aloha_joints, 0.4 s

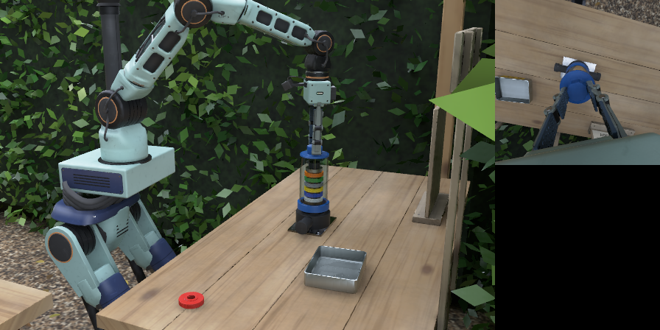R joints 10 38 46 86 -28 69 -163, 535 186 1001, -1 -1 -100, -40 92 0, 42. Torso joints 337. Base. Camera 877 -1241 1344, -34 90 -26, 93 35 -1
[0.182, 0.661, 0.810, 1.499, -0.496, 1.207, -2.844, 0.31, 0.337, 0.000, 0.000, 0.000]

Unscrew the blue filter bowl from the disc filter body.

[0.196, 0.666, 0.837, 1.494, -0.511, 1.221, -2.948, 0.24, 0.337, 0.000, 0.000, 0.000]
